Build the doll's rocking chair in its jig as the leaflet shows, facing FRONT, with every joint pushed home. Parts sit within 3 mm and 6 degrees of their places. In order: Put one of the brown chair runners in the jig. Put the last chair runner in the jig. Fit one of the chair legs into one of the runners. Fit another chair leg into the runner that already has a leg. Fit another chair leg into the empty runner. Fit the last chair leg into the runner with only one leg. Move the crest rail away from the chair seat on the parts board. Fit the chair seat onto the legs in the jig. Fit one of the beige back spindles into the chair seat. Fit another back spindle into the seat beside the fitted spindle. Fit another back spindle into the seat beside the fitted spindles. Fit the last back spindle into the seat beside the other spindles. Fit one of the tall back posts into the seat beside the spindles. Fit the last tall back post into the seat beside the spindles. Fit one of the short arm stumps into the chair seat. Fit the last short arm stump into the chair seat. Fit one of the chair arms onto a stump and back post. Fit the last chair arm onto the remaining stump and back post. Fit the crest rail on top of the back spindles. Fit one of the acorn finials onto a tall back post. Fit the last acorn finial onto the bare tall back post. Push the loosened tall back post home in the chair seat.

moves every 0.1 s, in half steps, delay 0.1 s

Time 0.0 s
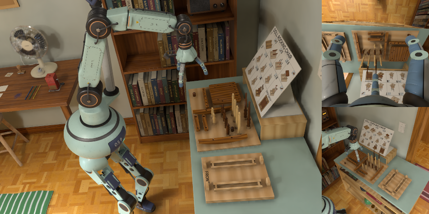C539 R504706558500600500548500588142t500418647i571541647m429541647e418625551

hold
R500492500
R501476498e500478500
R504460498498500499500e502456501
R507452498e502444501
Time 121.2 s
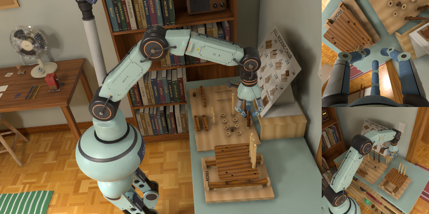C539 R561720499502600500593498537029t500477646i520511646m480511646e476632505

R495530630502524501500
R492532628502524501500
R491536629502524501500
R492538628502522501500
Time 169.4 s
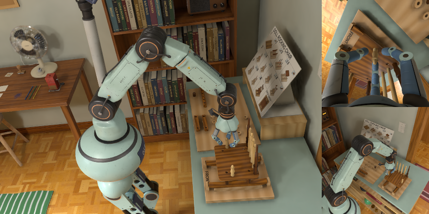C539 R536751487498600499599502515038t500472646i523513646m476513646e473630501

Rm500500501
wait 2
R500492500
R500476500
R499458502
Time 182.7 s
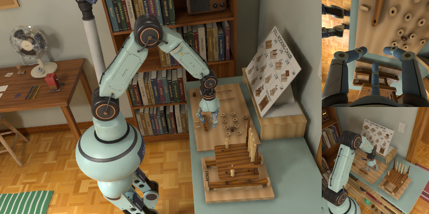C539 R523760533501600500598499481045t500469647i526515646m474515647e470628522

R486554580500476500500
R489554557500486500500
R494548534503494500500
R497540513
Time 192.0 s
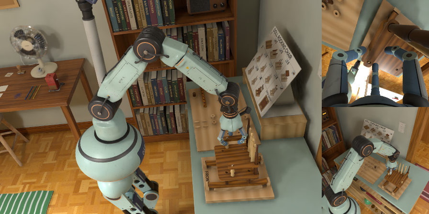C539 R541746484504600504498504400050t500467647i528517646m471516646e471629499

R498466509
R494468524500498500500
R488474551500492500500
R483482581499486502500
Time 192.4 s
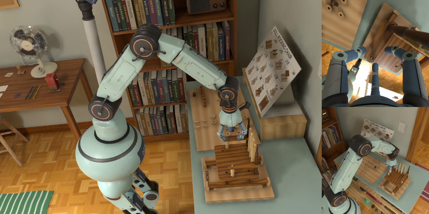C539 R541740487505600504499504400050t500467647i528517646m471516646e468626501

R480492604499478502500
R478504617500470500500
R480514621500464500500
R482520618497458500500
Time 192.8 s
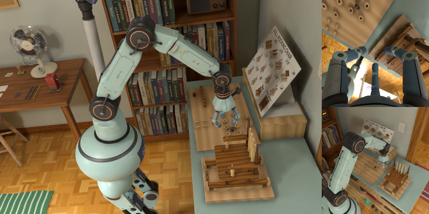C539 R537738508504600503515503401050t500467647i528517646m471516646e464622510

R482524618497452500500
R485524615500452500500
R487526611500450500500
R487528609500448500500
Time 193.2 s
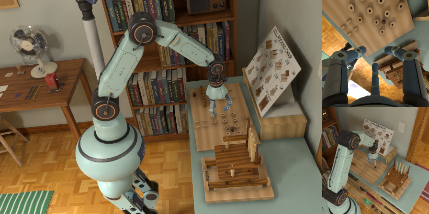C539 R533743535503600502548501412050t500467647i528517646m471516646e465623521

R486528610500446500500
R486532610500446500500
R487534609500448500500
R487536609499448502500
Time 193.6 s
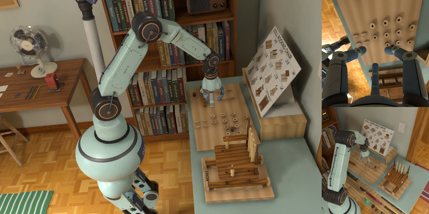C539 R530749559502600502579499439050t500467647i528517646m471516646e468628533

R486540610499450502500
R486544610500454500500
R487546609501456498500
R487550611500460500500
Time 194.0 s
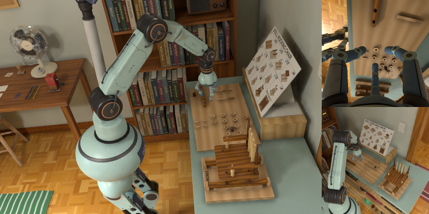C539 R527758584500600500596500473050t500467647i528517646m471516646e472637548

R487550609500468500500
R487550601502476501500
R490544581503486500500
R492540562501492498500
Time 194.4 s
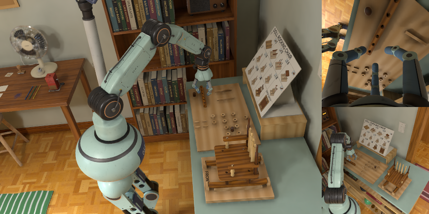C539 R524769607500600499600500498050t500467647i528517646m471516646e474650562

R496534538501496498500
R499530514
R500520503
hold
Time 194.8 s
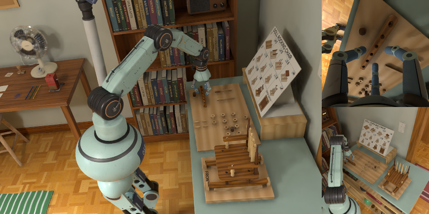C539 R523777616500600499600500502050t500467647i528517646m471516646e474659569

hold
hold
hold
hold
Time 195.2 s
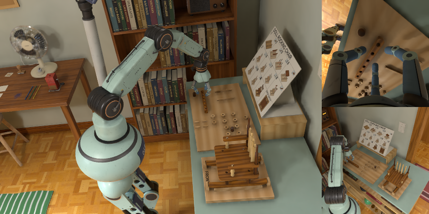C539 R523778617501600500600499502050t500467647i528517646m471516646e474659569

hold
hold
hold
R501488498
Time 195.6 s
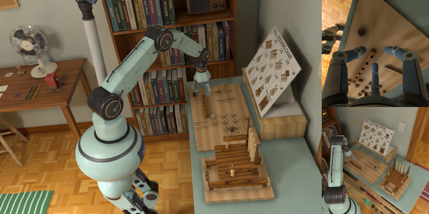C539 R523778616501600500600499502050t500467647i528517646m471516646e474659569

R501476493
R501472476
R503476454500502500500
R504486430502504501500
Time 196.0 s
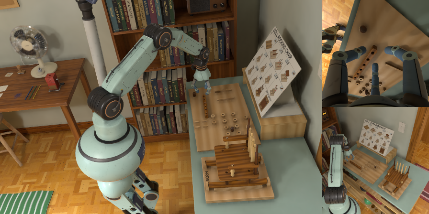C539 R523774614501600500600499502050t500467647i528517646m471516646e474656567

R503498414502504501500
R503514421500504500500
R502524441
R502528468
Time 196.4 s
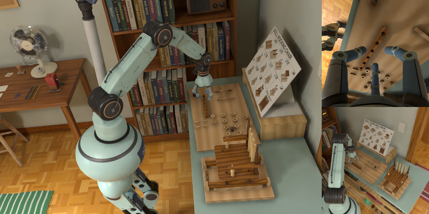C539 R524774598501600501600499499050t500467647i528517646m471516646e475648558

R500524487
R501514496
hold
hold
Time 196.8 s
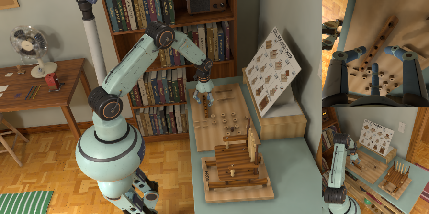C539 R524778593501600501600499499050t500467647i528517646m471516646e477650557

hold
R500514500500502500500
R500526500
R500530500
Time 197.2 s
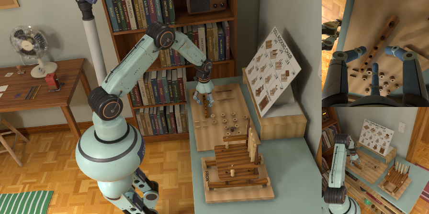C539 R524780593500600501600500498050t500467647i528517646m471516646e478651557

R500524500500500500500
R500516500
hold
hold
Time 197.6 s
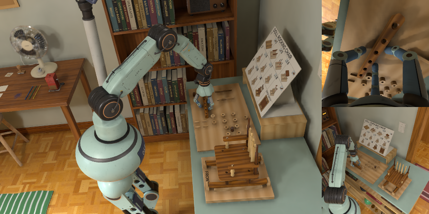C539 R524785593500600501600500498050t500467647i528517646m471516646e479654558

hold
Rt500506499i496497500m504498500
hold
Rt500506500
Rt500504500i496498500m504498500
Rt500504500i496498500m504498500
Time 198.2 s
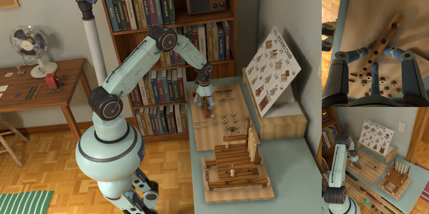C539 R524785593500600501600500498041t500473646i525515646m475514646e479654559

Rt500505500i496498500m504498500
Rt500505500i496498500m504498500
Rt500504500i496498500m504498500
Rt500505500i496498500m504498500
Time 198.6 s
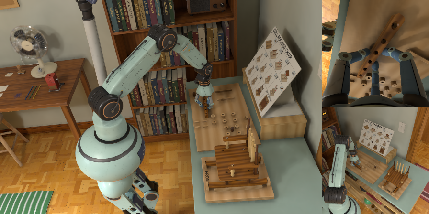C539 R524785593500600501600500498031t500478647i521512646m479512646e479654558

Rt500499500i496497500m504498500
Rt500499500i496497500m504497500
Ri501500500m504497500
Rm504497500
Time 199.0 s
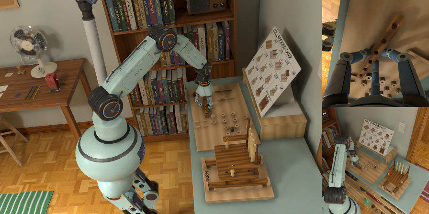C539 R524785593500600501600500498025t500478647i517511647m483511647e479654558

Rm504497500
Rm505496500
Rt500505498i495496498m504496497
Rt500509496i489493495m508494494
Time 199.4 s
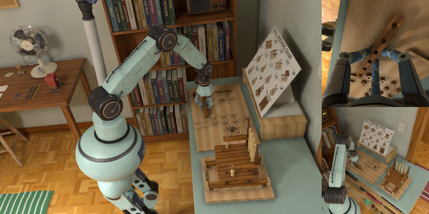C539 R524785593500600501600500498024t500478647i519511647m486509647e479654558

Rt500513495i485491493m512492492
R500490500t500513495i490493495m509492494
R500474500t500513495i496494497m506492496
R501456496t500512495i496494497m505493496
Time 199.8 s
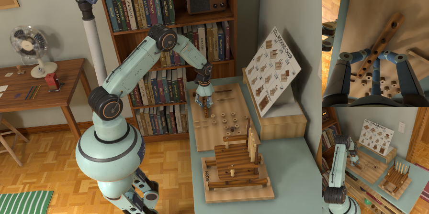C539 R524784593500600501600500498013t500479647i508508643m493508643e479654558

R501444488
R509434466
R516428437i497494497m504492496
R525426413
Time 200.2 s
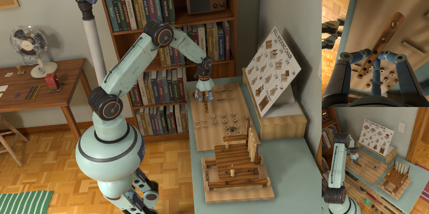C539 R525772590501600501600499498012t500479647i508508643m494508643e476646554

R530428399
R532430393499500502500
R530432392
R532432390499500502500i497493498m503491497
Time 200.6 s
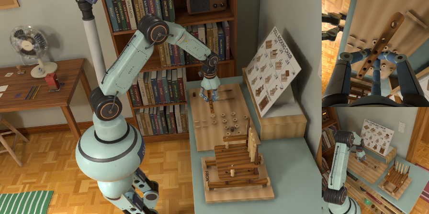C539 R531756568500600501600500498012t500479647i508508643m494508643e473634539

R532434390
R533434392498500503500
R534432390
R534432387499500502500
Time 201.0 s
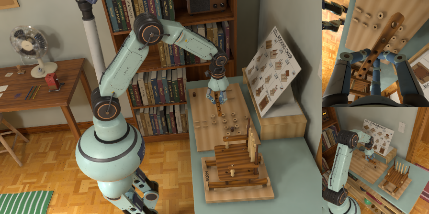C539 R537741544499600501600501498012t500479647i508508643m494508644e469627526

R534434387
R534436387499500502500
R533440389
R534440387i498492497m503491496
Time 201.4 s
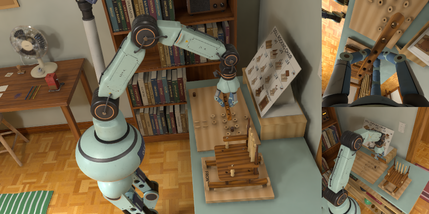C539 R545727519498600501600502498012t500479647i508508643m493508644e467625515

R534442387
R535448386499500502500
R535454383
R534464387
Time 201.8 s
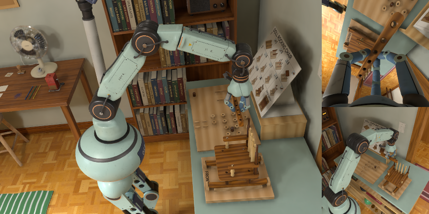C539 R552714494497600501600503498012t500479647i508508643m494508643e470627505

R531476400m502491497
R525486418
R517498442
R510510465
